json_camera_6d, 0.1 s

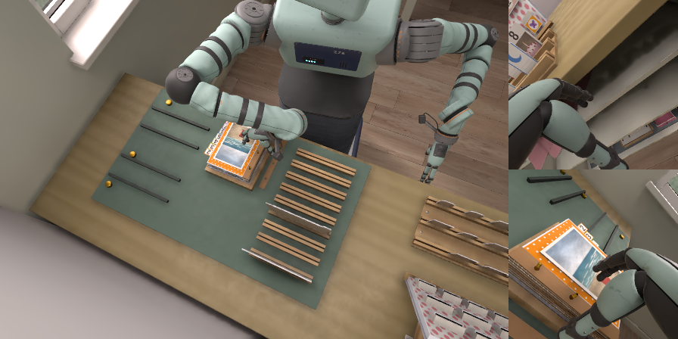R 12 -71 1080, 6 42 91, -89 -38 23, 79, tips 15 -8 104, 17 87 105, 3 80 106. L 567 -10 1146, 10 37 92, 27 -91 33, 81, tips 13 10 103, 18 -89 104, 3 -90 105. Base. Camera 1832, -10 -37 -92
{"right": {"position": [0.012, -0.071, 1.080], "rotation": [-0.446, 0.822, -0.355, -0.894, -0.384, 0.233], "gripper": 0.079, "thumb": [0.015, -0.008, 0.104], "index": [0.017, 0.087, 0.105], "middle": [0.003, 0.080, 0.106]}, "left": {"position": [0.567, -0.010, 1.146], "rotation": [-0.958, -0.214, 0.189, 0.267, -0.905, 0.330], "gripper": 0.081, "thumb": [0.013, 0.010, 0.103], "index": [0.018, -0.089, 0.104], "middle": [0.003, -0.090, 0.105]}, "base": [0.000, 0.000, 0.000]}

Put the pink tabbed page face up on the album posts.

{"right": {"position": [0.011, -0.071, 1.080], "rotation": [-0.446, 0.822, -0.355, -0.894, -0.384, 0.233], "gripper": 0.081, "thumb": [0.013, -0.011, 0.104], "index": [0.018, 0.089, 0.104], "middle": [0.003, 0.090, 0.105]}, "left": {"position": [0.567, -0.011, 1.146], "rotation": [-0.958, -0.214, 0.189, 0.267, -0.905, 0.330], "gripper": 0.081, "thumb": [0.013, 0.010, 0.103], "index": [0.018, -0.089, 0.104], "middle": [0.003, -0.090, 0.105]}, "base": [0.000, 0.000, 0.000]}
